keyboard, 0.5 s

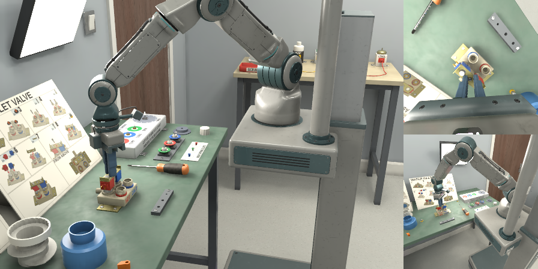R -248 518 1065, 1 100 0, 58 -1 -82, 13. Base. Camera 603, 0 36 93, 100 0 0

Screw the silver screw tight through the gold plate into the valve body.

> r10 q31 z5
